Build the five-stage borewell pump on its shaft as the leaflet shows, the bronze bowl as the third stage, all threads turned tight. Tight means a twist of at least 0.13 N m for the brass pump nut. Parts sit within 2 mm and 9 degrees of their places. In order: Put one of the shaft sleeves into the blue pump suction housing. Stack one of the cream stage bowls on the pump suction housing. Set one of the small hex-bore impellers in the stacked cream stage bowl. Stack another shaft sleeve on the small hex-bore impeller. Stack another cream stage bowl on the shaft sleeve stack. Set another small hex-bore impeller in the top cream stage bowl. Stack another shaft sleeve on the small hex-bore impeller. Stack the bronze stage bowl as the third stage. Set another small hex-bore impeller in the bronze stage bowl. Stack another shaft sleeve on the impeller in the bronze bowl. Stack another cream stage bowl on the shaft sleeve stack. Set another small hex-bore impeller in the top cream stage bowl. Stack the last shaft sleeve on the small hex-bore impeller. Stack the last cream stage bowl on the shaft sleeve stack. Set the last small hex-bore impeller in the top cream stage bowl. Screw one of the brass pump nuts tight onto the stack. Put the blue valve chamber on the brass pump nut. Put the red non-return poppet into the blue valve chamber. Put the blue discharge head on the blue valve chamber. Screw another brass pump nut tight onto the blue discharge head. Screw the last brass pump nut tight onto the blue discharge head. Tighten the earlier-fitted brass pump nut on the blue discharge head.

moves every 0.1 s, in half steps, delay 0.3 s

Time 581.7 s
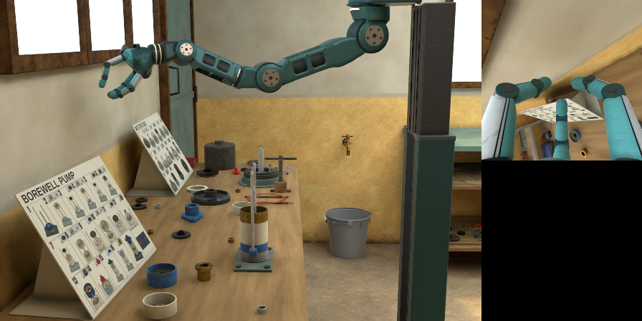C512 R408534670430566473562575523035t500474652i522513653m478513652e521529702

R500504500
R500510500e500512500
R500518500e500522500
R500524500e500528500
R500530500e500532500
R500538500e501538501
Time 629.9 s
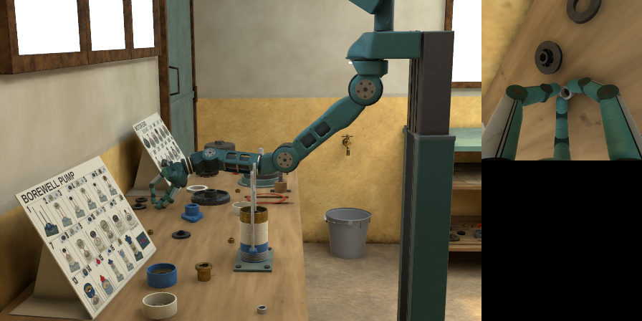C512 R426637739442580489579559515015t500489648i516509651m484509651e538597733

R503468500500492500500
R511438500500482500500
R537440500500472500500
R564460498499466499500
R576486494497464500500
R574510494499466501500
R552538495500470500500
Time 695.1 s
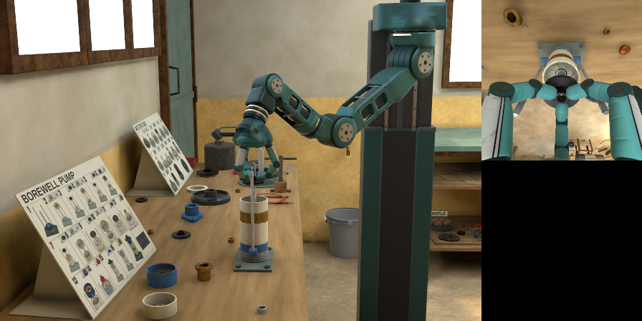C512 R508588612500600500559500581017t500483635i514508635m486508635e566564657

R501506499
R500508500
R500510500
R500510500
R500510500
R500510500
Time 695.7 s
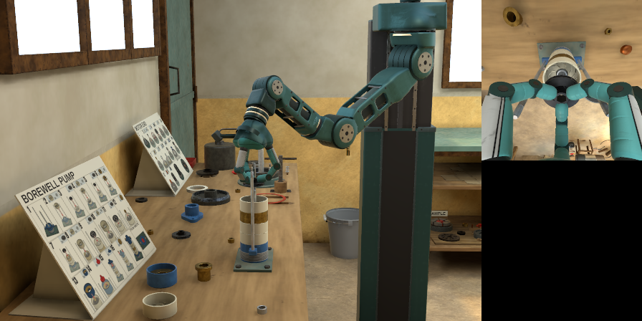C512 R508590612500600500559500581017t500483635i514508635m486508635e567564657

R500510500
R501508501
R501508501
R500508500
R500508500
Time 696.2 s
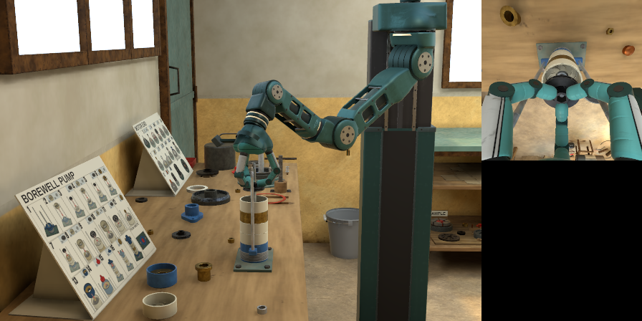C512 R508593612500600500559500581017t500483635i514508635m486508635e568566658

hold
Rt500503499i493495495m507494495
hold
R500502500
R500514500
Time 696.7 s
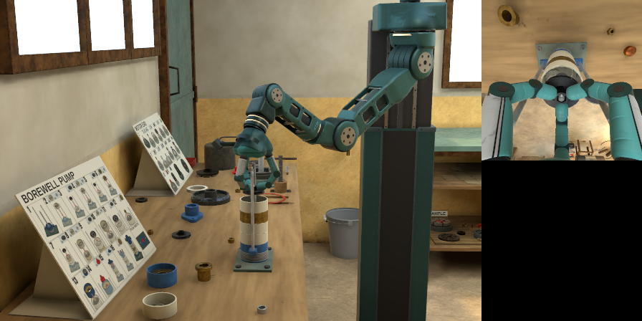C512 R508595612500600500559500581017t500483635i514508635m486508635e568567658

R500526500
R500528500
R500524500
hold
R503504500
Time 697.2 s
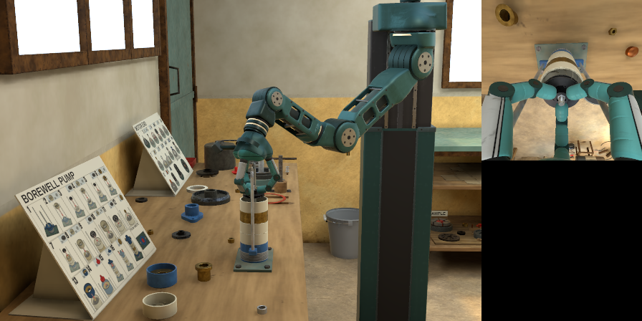C512 R508598612500600500559500581017t500483636i514508635m486508635e569568658

hold
Rt500504498i493495496m507494495
Rt500503498i495496496m505496496
R500498500t500501500i498499499m502498499
Rt500499500i501500500m499500500
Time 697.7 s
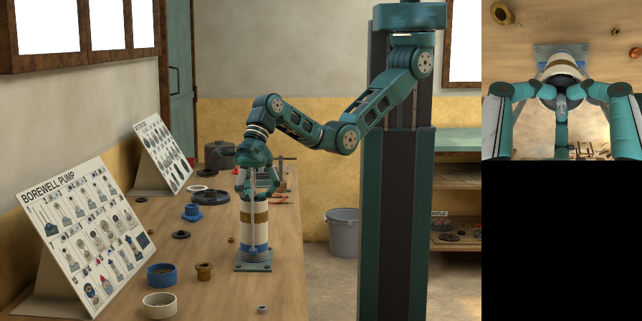C512 R508601612500600500559500581017t500483636i514508635m486508635e570569659

R500496500t500498500i501501500m499501500
R500490500t500498500i502501500m498501500
R500466500t500497500
R500438500t500495500i505503500m495503500
R500416500t500495500i505503500m495503500
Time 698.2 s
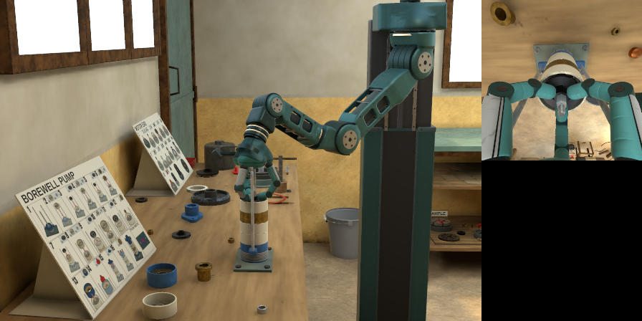C512 R508600612500600500559500581020t500482636i515509636m484509636e569569659

R501404501t500496500
R501400501i503502500
R499400507
R493412530500506500500
R485428555500512500500
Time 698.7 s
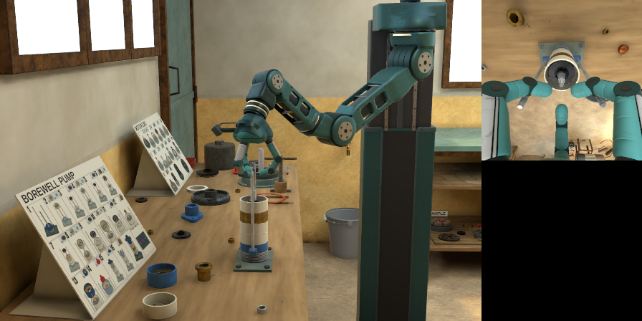C512 R508583612500600500559500581031t500476636i520512636m479512636e565561656

R479450578500514500500
R478472591501516499500
R479498595501520499500
R482516595500520500500
R484528593500520500500
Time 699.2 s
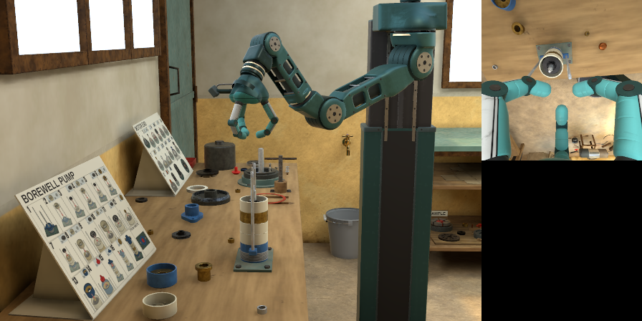C512 R505561623499600500565501576034t500475636i522513636m479512636e558551659

R482534592501518499500
R484538591501518499500
R485538592500520500500
R488536592500520500500
R488534589501518499500
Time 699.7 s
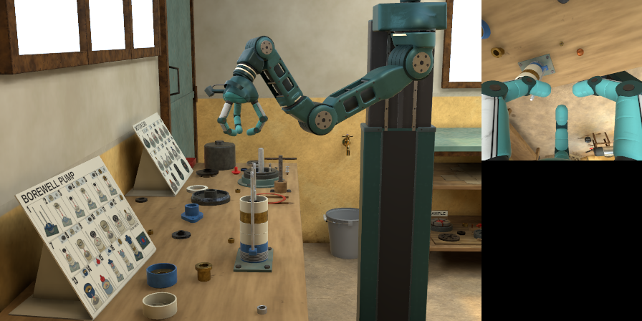C512 R500565649500600500577500563034t500475636i522513636m479512636e555558673

R491530575503516500500
R493526558501514501500
R496514533
R499504510500502500500
hold
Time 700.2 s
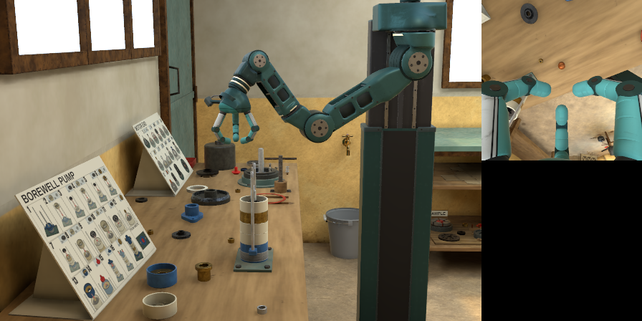C512 R496575673500600500587500549034t500475636i522513636m479512636e557565687

hold
hold
hold
B503500501
B508500501
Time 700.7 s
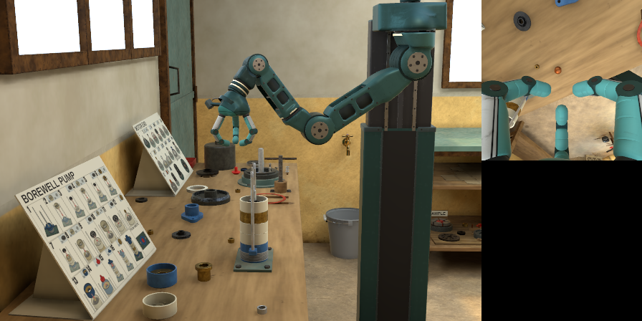C512 R496577677500600500589500546034t500475636i522513636m479512636e557567690

R501500499 B514500500
B520500500
B526500500
B531500501
B536500501
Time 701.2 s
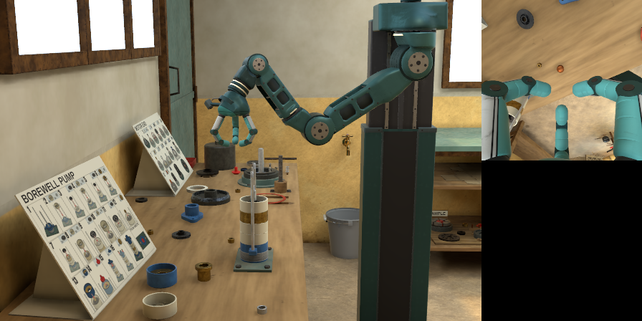C512 R495577673500600500589500546034t500475636i522513636m479512636e557567686

B541500501
B546500501
B551500501
B555500501
B558500501
